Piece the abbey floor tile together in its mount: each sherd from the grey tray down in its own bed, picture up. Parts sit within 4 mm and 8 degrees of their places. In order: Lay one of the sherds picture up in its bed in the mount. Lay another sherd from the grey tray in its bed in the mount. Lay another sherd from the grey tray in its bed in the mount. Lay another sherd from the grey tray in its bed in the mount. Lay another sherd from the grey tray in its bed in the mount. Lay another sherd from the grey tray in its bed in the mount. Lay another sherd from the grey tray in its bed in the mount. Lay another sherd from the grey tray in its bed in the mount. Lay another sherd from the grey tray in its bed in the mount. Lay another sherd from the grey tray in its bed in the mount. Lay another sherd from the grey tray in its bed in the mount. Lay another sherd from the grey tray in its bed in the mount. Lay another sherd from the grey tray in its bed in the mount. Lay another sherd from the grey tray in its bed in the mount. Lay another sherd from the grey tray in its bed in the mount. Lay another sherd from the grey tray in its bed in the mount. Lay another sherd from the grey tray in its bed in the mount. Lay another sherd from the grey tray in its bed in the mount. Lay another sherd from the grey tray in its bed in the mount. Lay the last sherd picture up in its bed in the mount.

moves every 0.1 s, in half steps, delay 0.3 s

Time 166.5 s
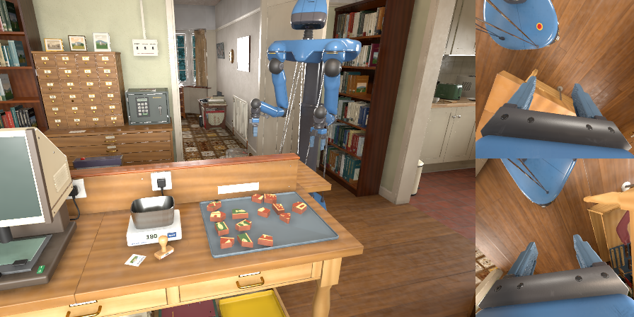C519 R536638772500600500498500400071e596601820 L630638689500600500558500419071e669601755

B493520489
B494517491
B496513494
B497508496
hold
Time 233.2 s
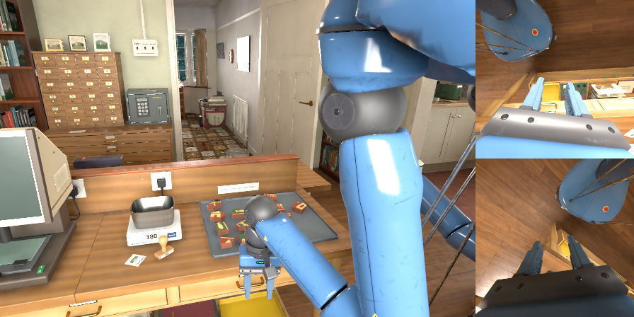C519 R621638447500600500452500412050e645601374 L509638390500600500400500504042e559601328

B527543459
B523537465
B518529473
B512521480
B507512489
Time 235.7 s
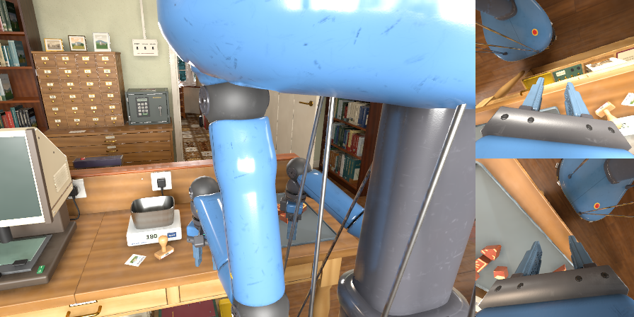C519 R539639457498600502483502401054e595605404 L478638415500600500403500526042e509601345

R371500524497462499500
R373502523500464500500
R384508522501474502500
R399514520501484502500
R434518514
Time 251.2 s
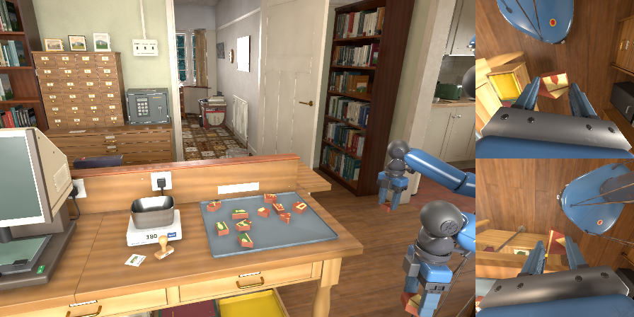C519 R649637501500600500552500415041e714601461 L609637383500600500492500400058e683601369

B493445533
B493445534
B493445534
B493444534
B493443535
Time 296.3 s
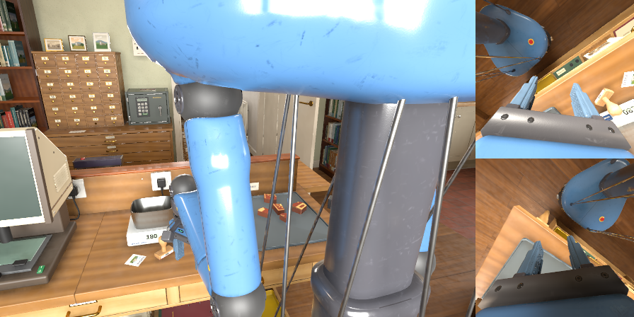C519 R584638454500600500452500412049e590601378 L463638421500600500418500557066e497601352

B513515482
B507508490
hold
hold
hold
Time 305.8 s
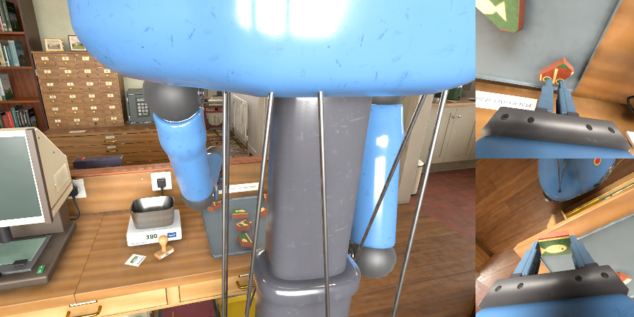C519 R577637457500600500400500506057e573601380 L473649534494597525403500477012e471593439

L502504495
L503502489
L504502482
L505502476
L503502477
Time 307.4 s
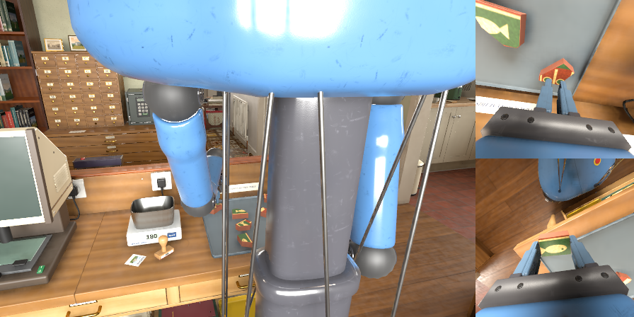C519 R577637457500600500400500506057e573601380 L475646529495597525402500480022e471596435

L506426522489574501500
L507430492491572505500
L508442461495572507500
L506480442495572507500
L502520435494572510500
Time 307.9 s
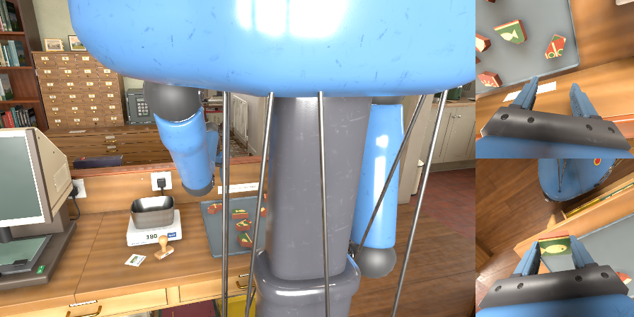C519 R577637457500600500400500506057e573601380 L476624537506599516406500535066e470586450

L496554452492572511500
L494574476490570510500
L492582498491562509500
L494580510495550507500
L496564509498530505500
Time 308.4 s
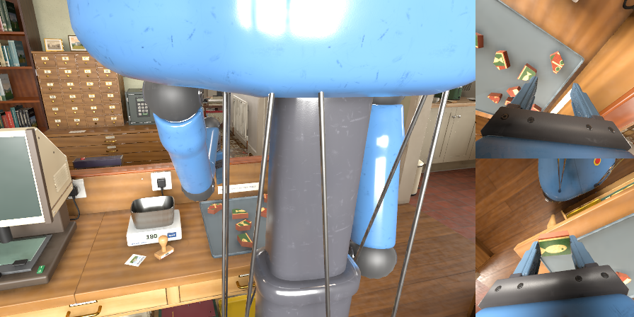C519 R577637457500600500400500506057e573601380 L477622524505600506450498586066e470590445

L497546504499512503500
L498528501
L500512500
L500504500
hold
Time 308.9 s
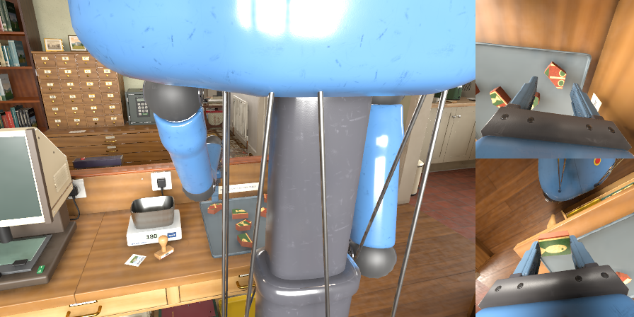C519 R577637457500600500400500506057e573601380 L475641525500600499486501599066e471589445

hold
L500498500
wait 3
L502514499
L502530499
L502538499
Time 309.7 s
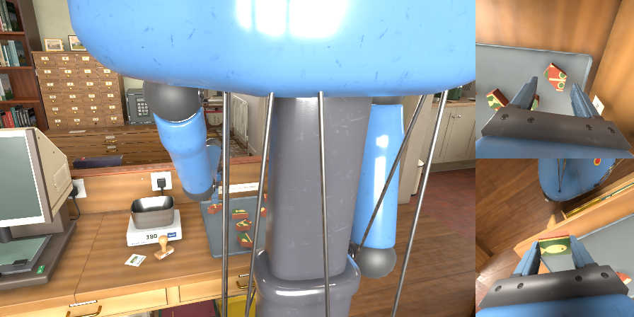C519 R577637457500600500400500506057e573601380 L475643525500600500486500599066e471589445

L500536500
L500526500
L500516500
L500508500
hold
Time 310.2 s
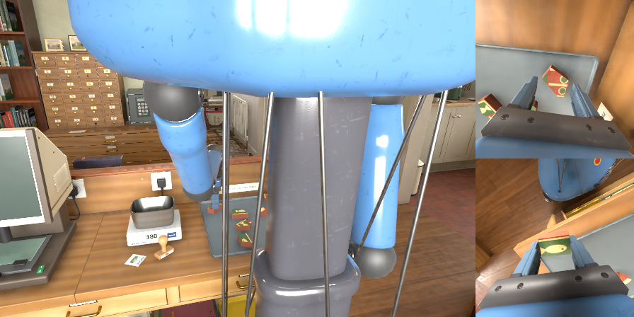C519 R577637457500600500400500506057e573601380 L475651525500600499486501599066e471589445

hold
L500498500500500500460
L500498500500500500460
L500500500500500500460
hold
L500500500500500500460
L500498500500500500490
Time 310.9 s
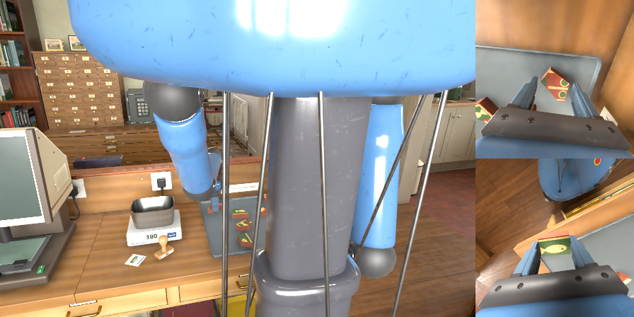C519 R577637457500600500400500506057e573601380 L475653525500600500486500599066e471589445

L500496500500500500490
L500488500500500500490
L501476497
L500446491
L500420479503500501500
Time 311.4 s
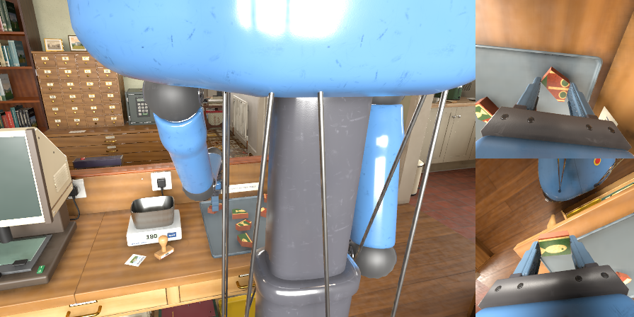C519 R577637457500600500400500506057e573601380 L475652525500600499486501599053e471589445

L500418452505500502500
L503432420509500500500
L505452399512500498500
L505468387515500498500
L502484377511498499500
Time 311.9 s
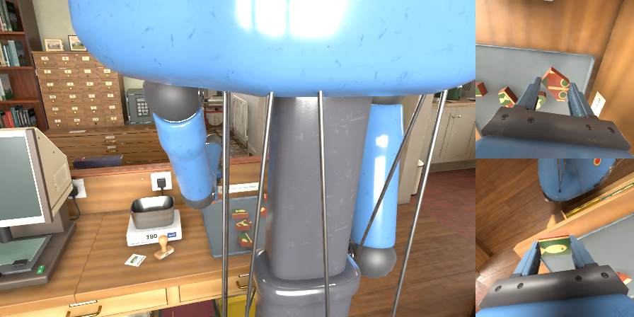C519 R577637457500600500400500506057e573601380 L476634515500600504485496599053e471596435

L499498375506494499500
L491508374501474497500
L481514376499448494500
L468518378496430493500
L458520379492424493500
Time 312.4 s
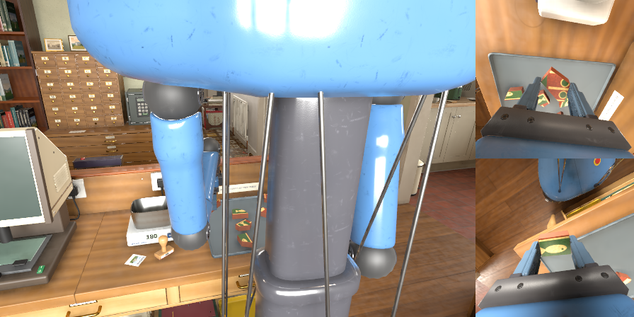C519 R577637457500600500400500506057e573601380 L476630486501599514481487597053e469604408

L449520384490424494500
L439518392488424495500
L438516409489438497500
L444512428490456499500
L460508454490476499500
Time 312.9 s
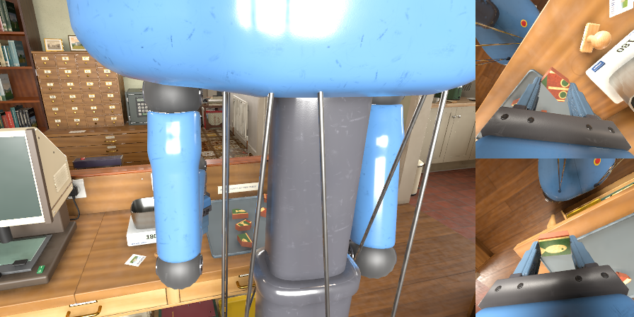C519 R577637457500600500400500506057e573601380 L465635453500600508424494565053e468604376

L478504478493492499500
L489502492
L495500498498500501500
hold
hold
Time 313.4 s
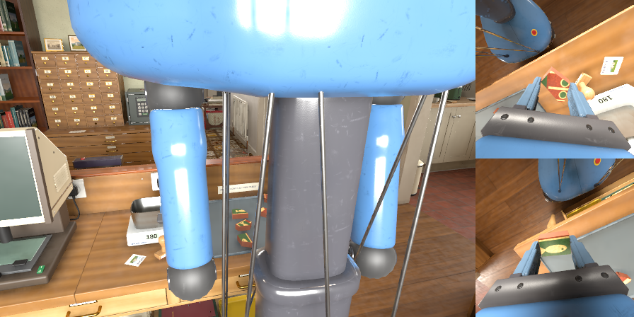C519 R577637457500600500400500506057e573601380 L454637440500600501409500542053e476601366

hold
B499499501
B498496503
B496492506
B494488510
B491485512
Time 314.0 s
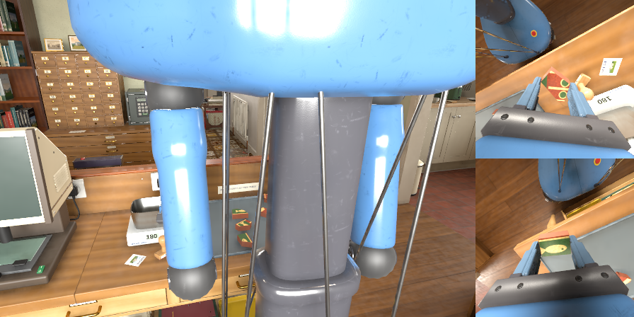C519 R577637457500600500400500506057e573601380 L454637439500600500409500542053e476601366

B490482515
B488479517
B487475520
B485473522
B484470525
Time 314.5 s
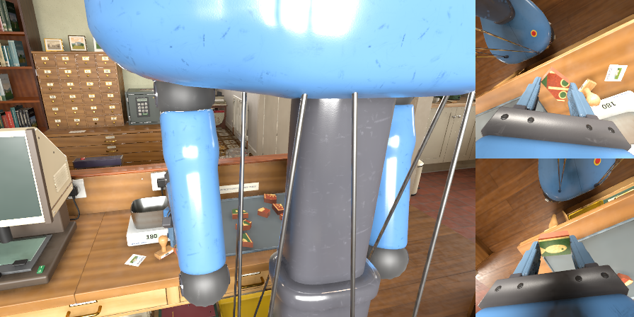C519 R581637456500600500400500502057e581601380 L459637434500600500408500538053e484601361

B482467527
B481464529
B480463530
B479461532
B479459533
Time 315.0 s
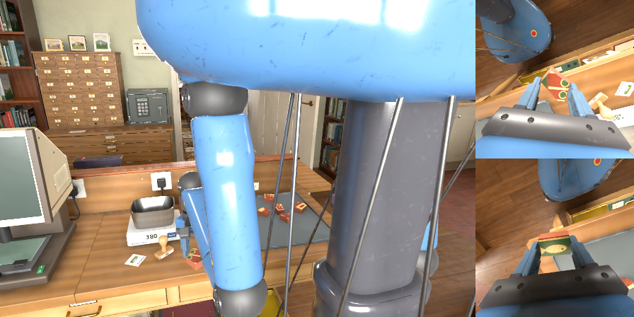C519 R591637455500600500400500493057e597601379 L471637422500600500405500530053e503601352

B478457535
B477456536
L503498501 B476455537
B476454537
B476453537
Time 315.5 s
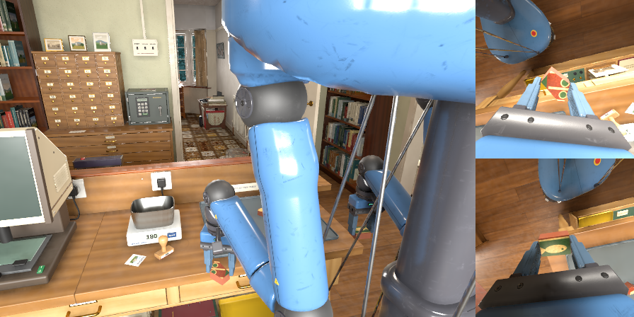C519 R605637455500600500402500481057e621601381 L490637408500600500402500518053e531601342

B476453538
B476454538
B476454537
B476454537
B476455536
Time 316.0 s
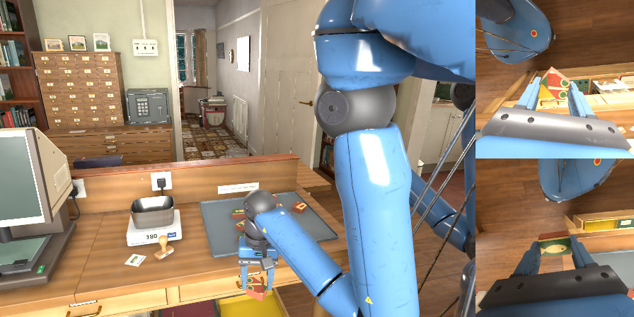C519 R621637458500600500406500467057e647601386 L514637394500600500400500503053e564601335

B477457535
B478458534
B479460533
B479461532
B480464530
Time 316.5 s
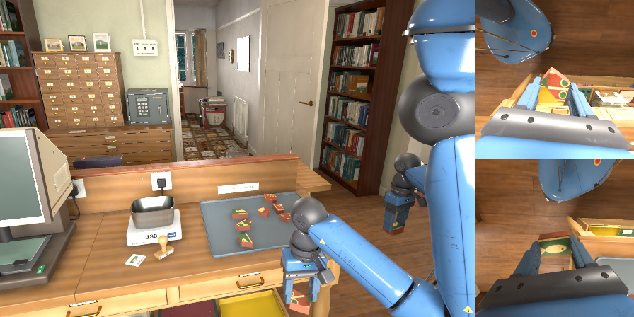C519 R637637462500600500411500454057e672601395 L540637384500600500401500489053e597601333

B482466528
B483468525
B485471523
B486474521
B488477519
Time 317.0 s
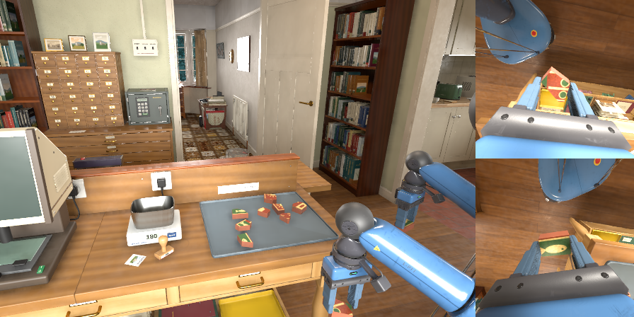C519 R649637468500600500417500444057e692601405 L562637379500600500403500477053e624601334

B489480517
B491484514
B492487511
B494491508
B497494505
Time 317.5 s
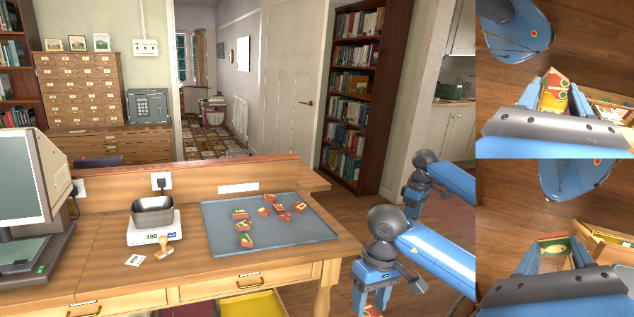C519 R656637473500600500422500438057e705601413 L577637377500600500405500470053e643601337

B499497502
B500497502
B500493504
B500485508
B501478513
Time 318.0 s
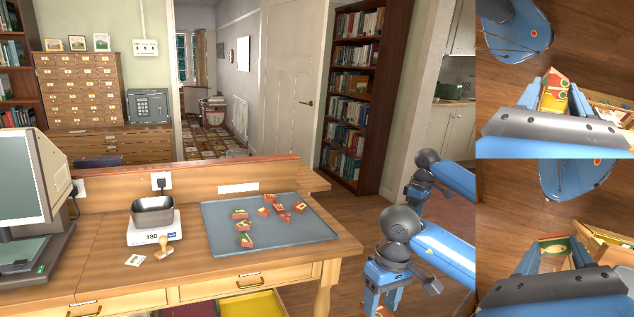C519 R659637474500600500424500435057e709601416 L582637376500600500406500467053e649601339

B501472517
B501467520
B502462523
B503457526
B503453529
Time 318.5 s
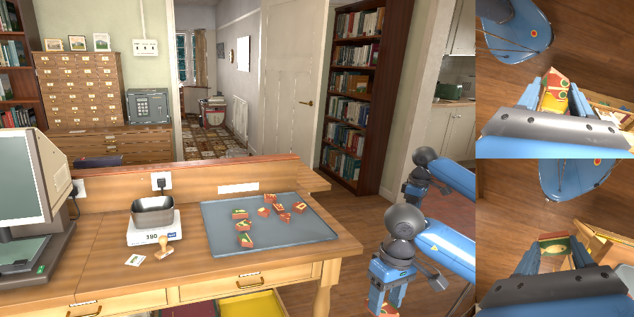C519 R660637480500600500426500433057e713601425 L587637380500600500407500464053e656601345

B503449531
B503446533
B503444534
B503442535
B504441536
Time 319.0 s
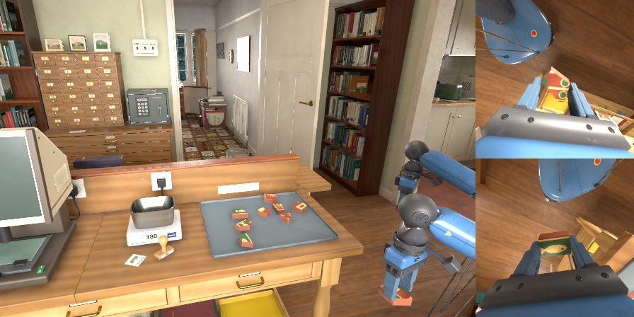C519 R663637499500600500433500425057e721601449 L601637391500600500411500454053e673601364

B504441537
B504441536
B504442535
B504444534
B503447533
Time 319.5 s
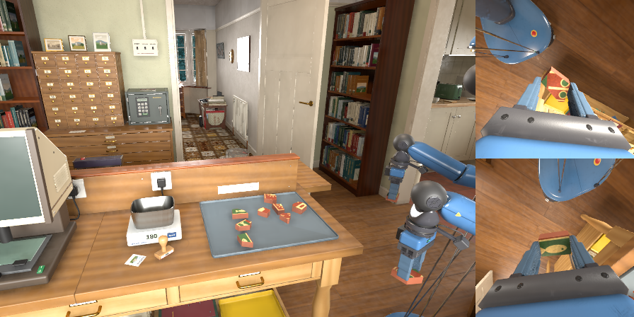C519 R665637524500600500444500417057e729601482 L618637409500600500418500443053e693601391

B502450531
B502454528
B502458525
L499500498 B502463522
B502468520
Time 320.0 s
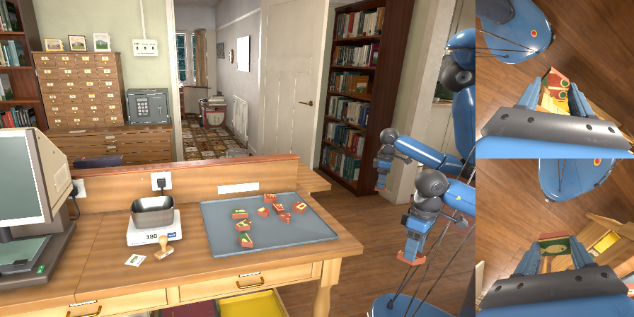C519 R663637550500600500456500410057e732601520 L633637429500600500427500432053e710601424

B502474516
B501480512
B500487508
R501498497 B500493505
B500495502
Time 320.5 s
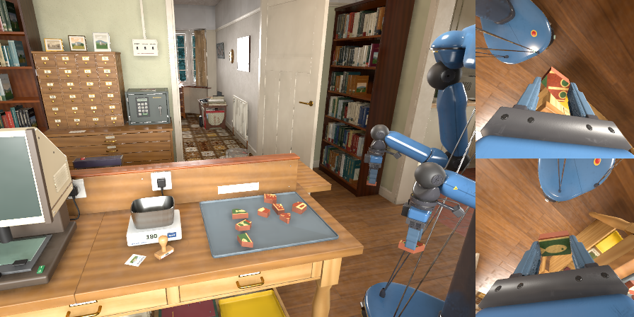C519 R661638563500600500463500407057e732601535 L639637440500600500432500427053e715601438

B502489503
B504478507
B506466512
B508456514
B510448516
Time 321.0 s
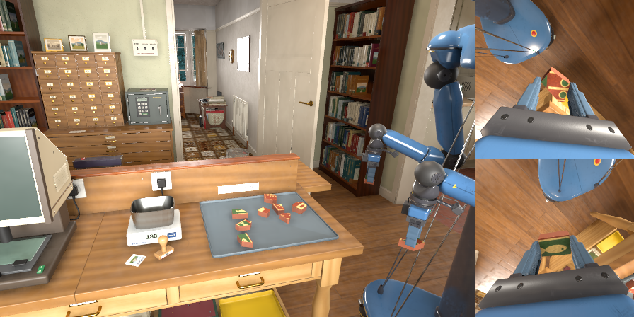C519 R659637567500600501465500406057e731601544 L640638444500600501434500425053e717601447

B510444518
B511443519
B511443519
B510446518
B509451517
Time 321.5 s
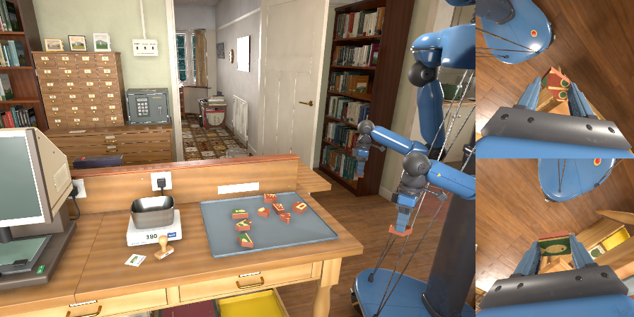C519 R654638592500600500471500404057e727601573 L642637468500600500438500421053e719601475

B508458514
B506467511
B504478508
B502490504
B500497501
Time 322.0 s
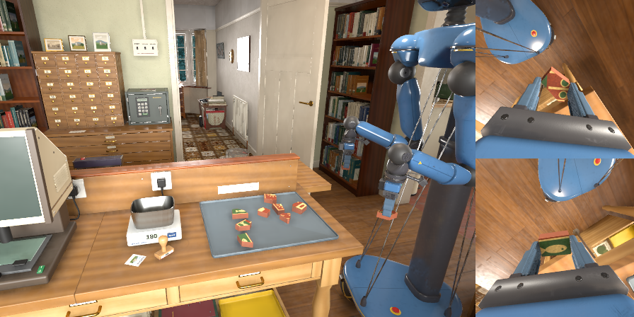C519 R647638614500600500476500403057e722601596 L643637489500600500443499418053e719601498

B500497501
B500492502
B501487503
B501482503
B502478504
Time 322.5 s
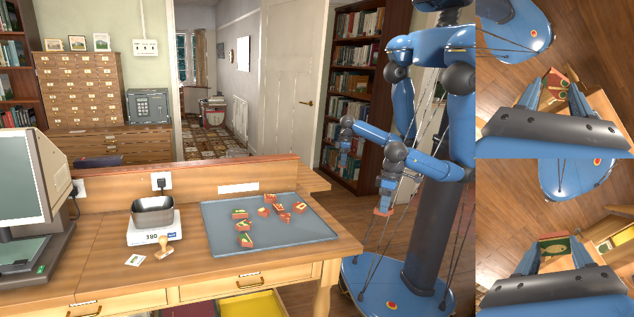C519 R645637618500600500478500402057e720601603 L643637494500600500444500417053e719601505

B502474506
B502471507
B502468508
B502465508
B503462509
